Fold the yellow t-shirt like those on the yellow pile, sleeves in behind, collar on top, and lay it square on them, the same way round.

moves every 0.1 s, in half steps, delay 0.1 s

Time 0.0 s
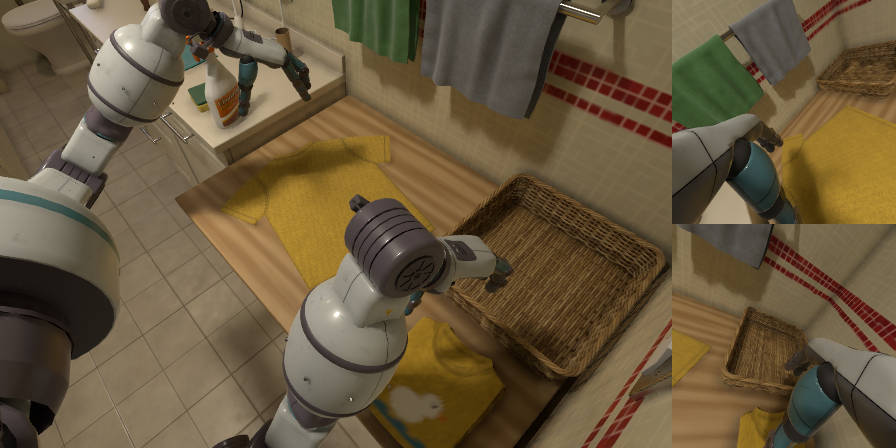C553 R532644323499600500594501534119t521487652i530630654m506630655e462681267 L455629436500600501406501466119t521513652i530370654m506370654e347642391

hold
R500502500 L500502500
Re496498494 Le498498496
R500502500e492492488 Le498494492
R500502500e488486482 L500500500e496488490
Re482484478 Le494486486
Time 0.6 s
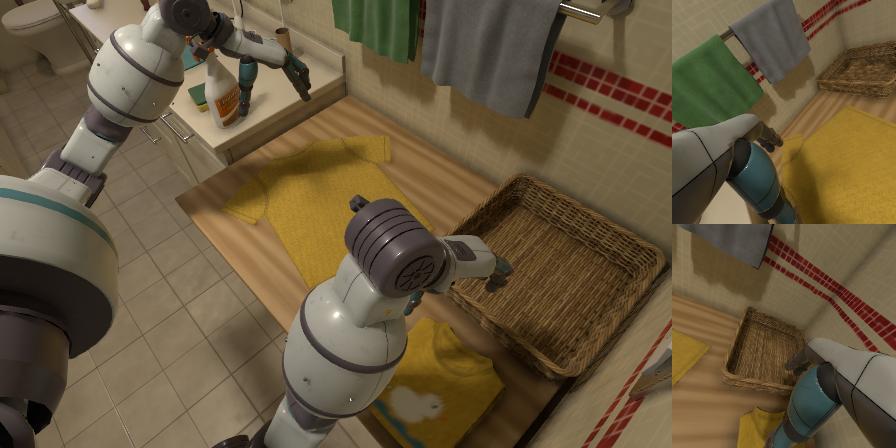C553 R532644323499600500594501534119t521487652i530630654m506630655e461680265 L455629436501600501406501466119t521513652i530370654m506370654e347641390

Re480480474 L500504500e494484484
Re478474470 Le494482480
Re476470468 Le494480478
Re474468466 Le494478478
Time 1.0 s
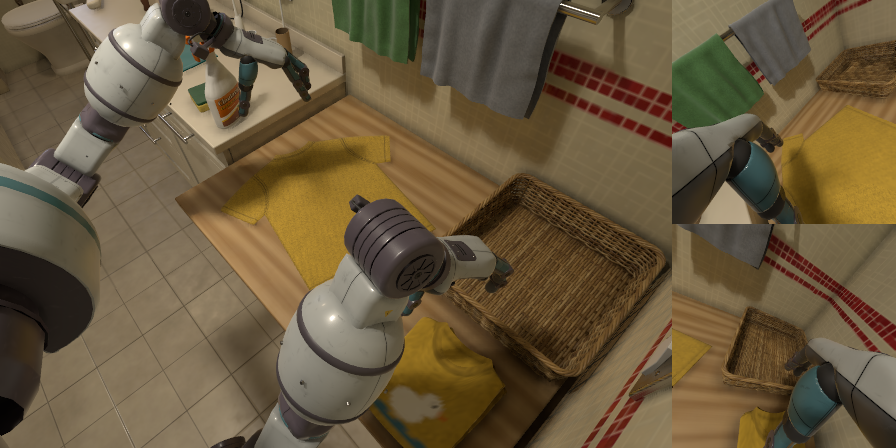C553 R532644323499600500594501534119t521487652i530630654m506630655e457675259 L455630436500600500406501466119t521513652i530370654m506370654e346637386

Re474466464 Le494476478
Re474464464 L498502500e494476478
Re476462466 Le494478478
Re478464468 Le496478480
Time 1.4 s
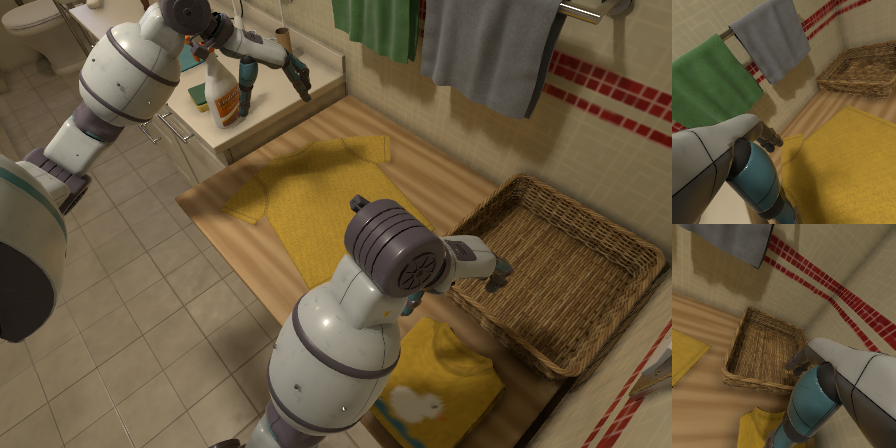C553 R532644323499600500594501534119t521487652i530630654m506630655e452667253 L455630436500600500406501466119t521513652i530370654m506370654e344633382

Re480466470 L500500498e496480482
R498500500e484470476 Le498484486
R500498500e488474482 L500498500e498486488
Re492482486 Le500490492
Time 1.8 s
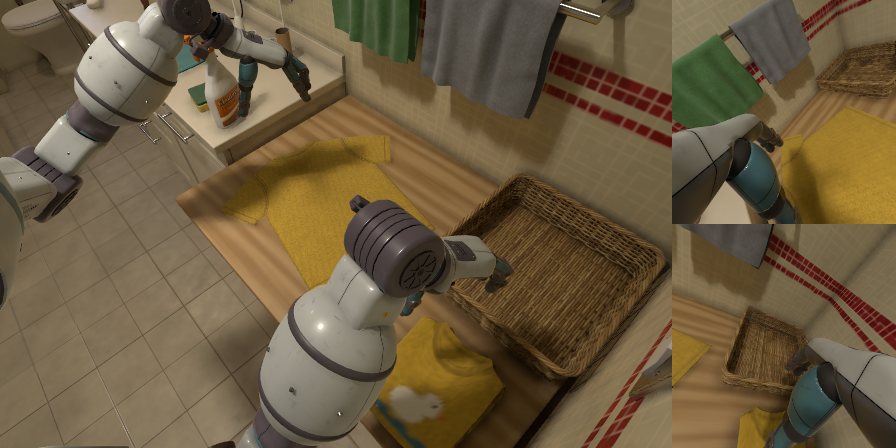C553 R532644323499600500594501534119t521487652i530630654m506630655e448661248 L455630436500600500406500466119t521513652i530370654m506370654e344629379

R502494500 L500496500
R500498500
R500498500
hold
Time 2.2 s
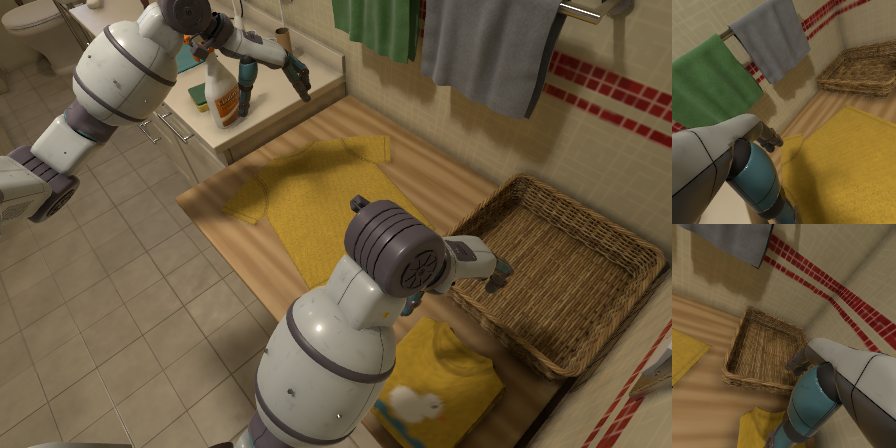C553 R532645323499600500594501534119t521487652i530630654m506630655e448660247 L455630436500600500406500466119t521513652i530370654m506370654e344629379

hold
hold
hold
R502498498 L502500500
R504498496 L504500498 B499501501
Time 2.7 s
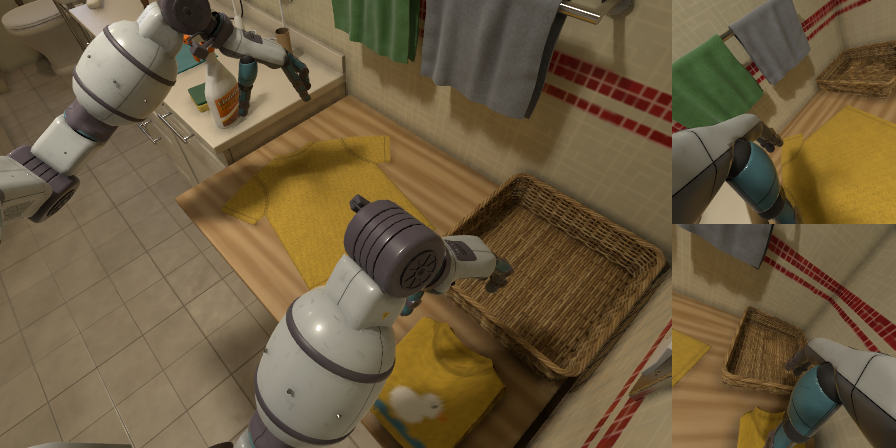C553 R532644323499600500594501534119t521487652i530630654m506630655e448660247 L455629436500600501406501466119t521513652i530370654m506370654e344628379

R506498494 L508500496 B499502501
R506498492 L510498494 B499503502
R508498490500502500500 L512498492500502500500 B498504502
R512500488 L516500490 B497505503
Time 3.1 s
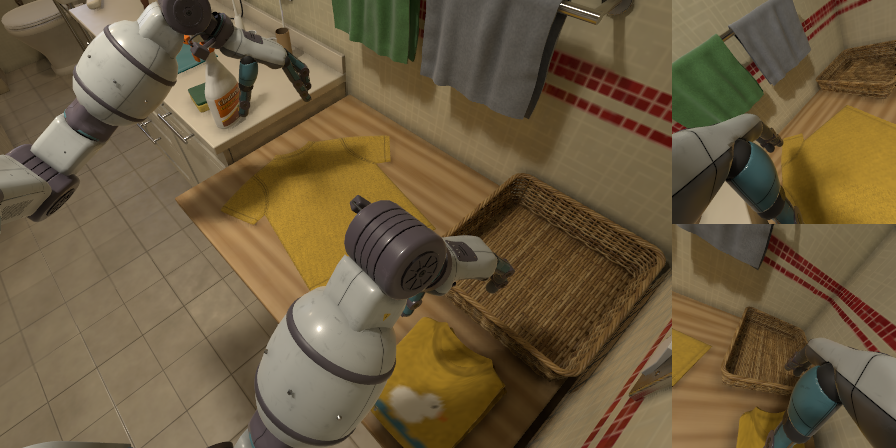C553 R532644323499600500594501534119t521487652i530630654m506630655e448660247 L455629436500600501406500466119t521513652i530370654m506370654e343628380

R512500486 L518500488 B497506503
R514498484 L520498488 B497507504
R516498480500502500500 L524498486500502498500 B497508505
R520500478 L528500484 B496508505
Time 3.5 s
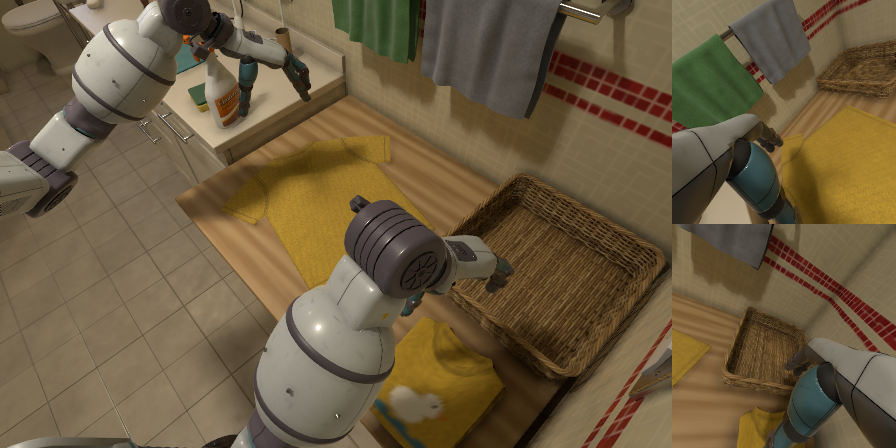C553 R532644323499600500594501534119t521487652i530630654m506630655e447660249 L455629436500600501406501465119t521513652i530370654m506370654e341628382

R520500476500502500500 L530500482500504500500 B495509506
R522498474500502498500 L532498480 B495510506
R524498472500504498500 L534498480500502500500 B495511507
R526500470500504500500 L536502478500502500500 B495511507
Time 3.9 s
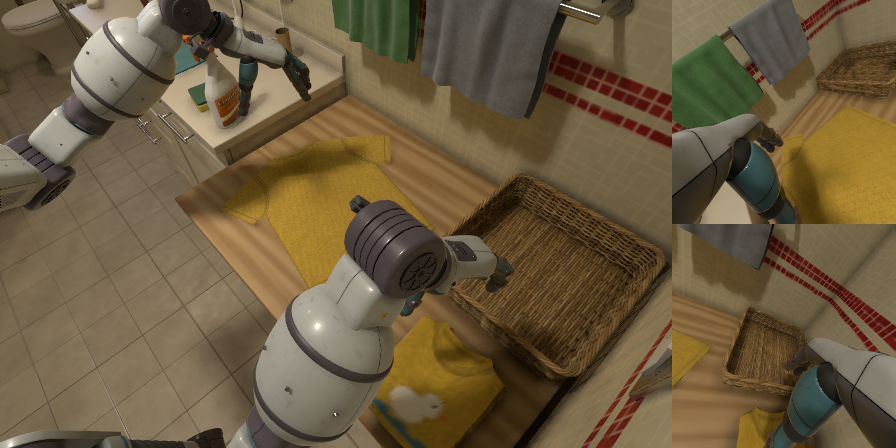C553 R532644323500600500594500534119t521487652i530630654m506630655e446661250 L455629436500600501406500466119t521513652i530370654m506370654e339627387

R528500470 L540502478500504500500 B494512507
R528498466500502500500 L540498476 B494512507
R530498464500504500500 L542498474500504498500 B493513508
R530498464500504500500 L544498472 B493514509
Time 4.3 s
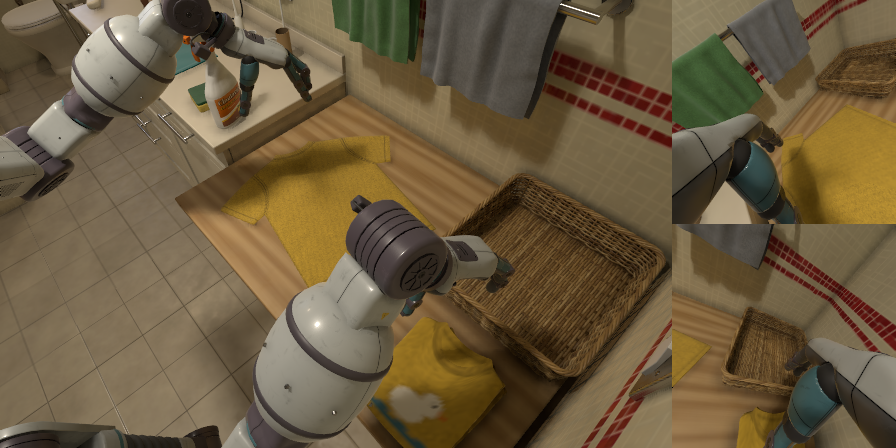C553 R532644323499600500594501534119t521487652i530630654m506630655e445661252 L455629436500600501406500466119t521513652i530370654m506370654e336626392

R532500462500504500500 L546500470500504498500 B493515509
R532500462500504500500 L546500472498504500500 B493515509
R536500460500504500500e520498476 L548502472498504500500 B492515509
R536500460500504500500 L552498470500504500500 B492515509
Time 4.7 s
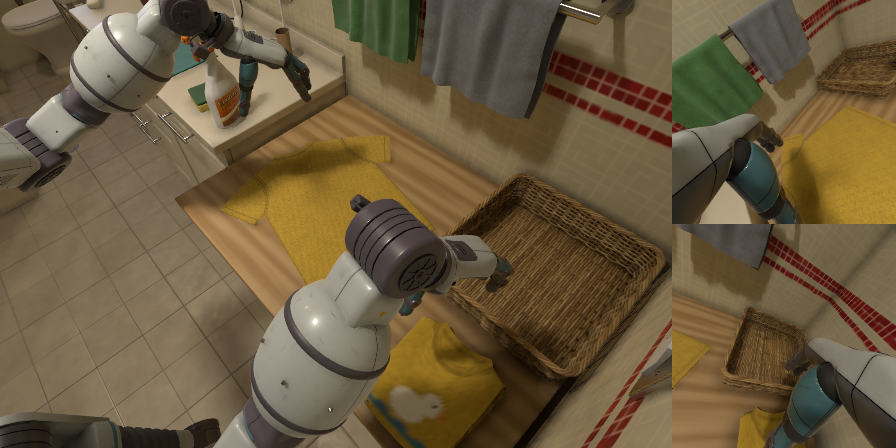C553 R532644323499600500594501534119t521487652i530630654m506630655e443662255 L455630437500600500406500466119t521513652i530370654m506370654e333625398

R536498456500504498500 L552498466 B492516510
R534504456498504500500 L552502466500504500500 B492516510
R538500456498504500500 L552502468500504498500e542508508 B492516510
R538498460500504500500 L554498470500504498500 B492517510
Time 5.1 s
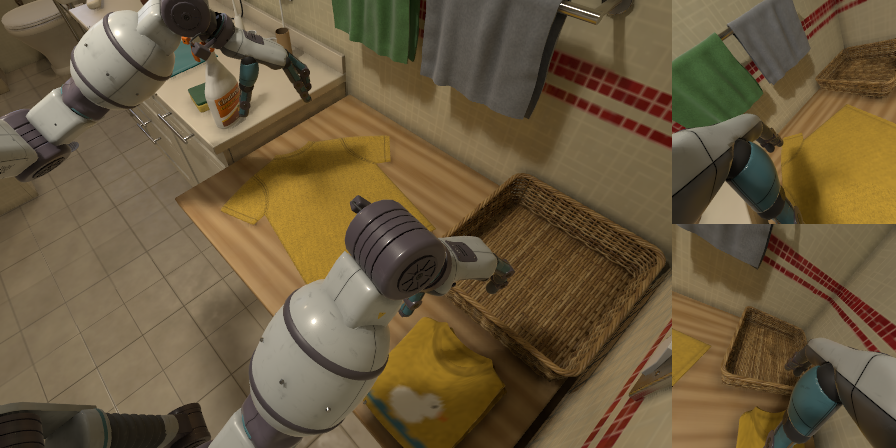C553 R532644323499600500594501534119t521487652i530630654m506630655e442661256 L455629436500600501406500466119t521513652i530370654m506370654e331625404

R538500456500504500500 L554500466500504498500 B492517511
R538500454500504500500 L554500466500506500500 B491517511
R538498456500504500500 L554500464 B491517510
R538498456500504498500 L554498466500504500500 B491517510
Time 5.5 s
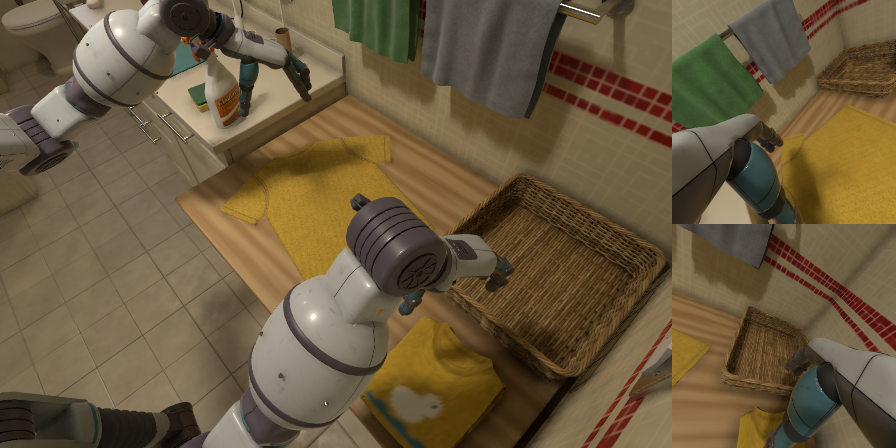C553 R532644323499600500594501534119t521487652i530630654m506630655e440661259 L455629436500600501406500466119t521513652i530370654m506370654e330626409

R538500456500504498500 L554500466500504498500 B492517510
R538500456500504500500 L554500468500504498500 B492517510
R538498456500504500500 L554500468500504498500 B492517510
R536500456500506500500 L552500468500504500500 B492516510
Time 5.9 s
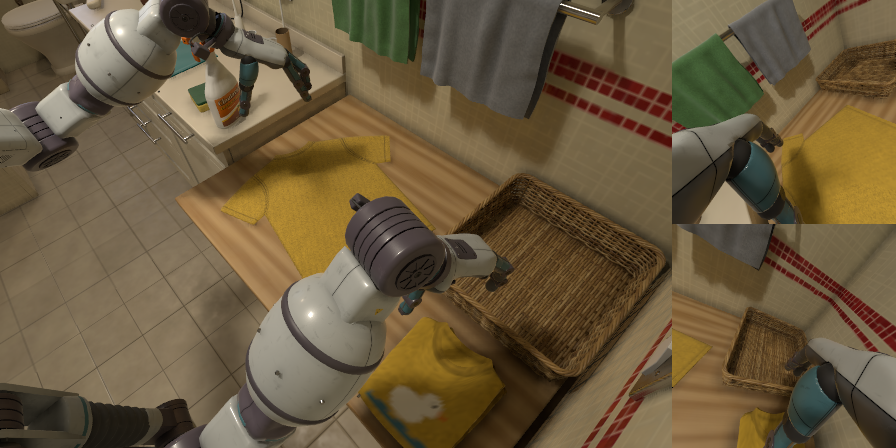C553 R532644323499600500594501534119t521487652i530630654m506630655e438661262 L455629437500600501406501466119t521513652i530370654m506370654e330628414

R534500456 L550500468500504500500 B492516510
R534498458500504500500 L550498468500504500500 B492515510
R536498460500504500500 L550500470500504500500 B492515510
R534500462 L548500472500504500500 B492515509
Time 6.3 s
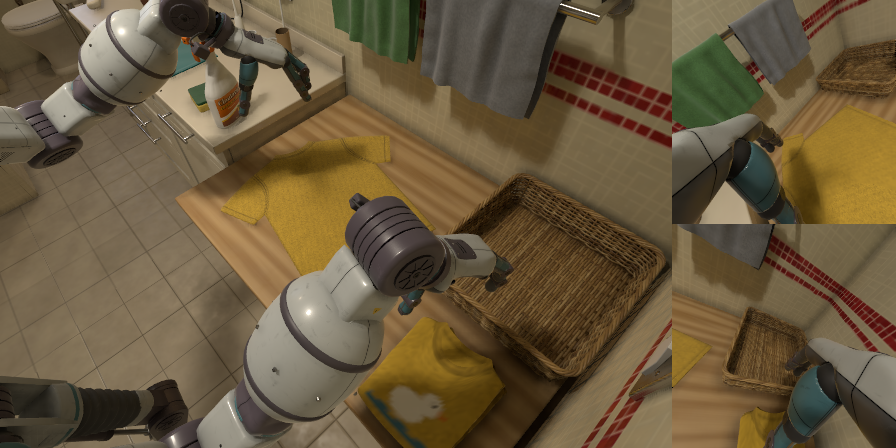C553 R532644323499600500594501534119t521487652i530630654m506630655e436661264 L455629437500600501406500465119t521513652i530370654m506370654e330629417

R534500462500504500500 L546500470500504498500 B493515509
R532500462500504498500 L544498472500504498500 B493514508
R530498464500504498500 L542500474 B493513508
R528502466 L542500474500504500500 B494513508
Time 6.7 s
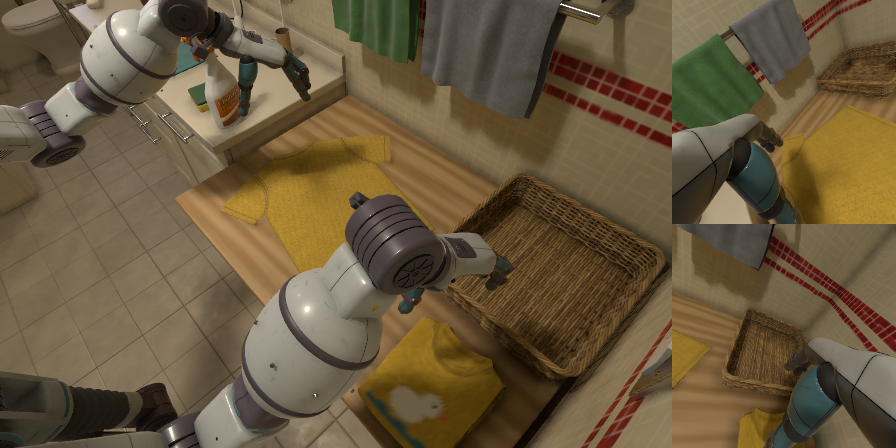C553 R532644323500600500594501534119t521487652i530630654m506630655e434660266 L455629437501600501406501466119t521513652i530370654m506370654e331631419

R528500468500502500500 L540500474 B494512508
R526500470500504500500 L538500478500504500500 B494512507
R526500472 L536502480 B494511506
R522500472 L532498480 B495510506
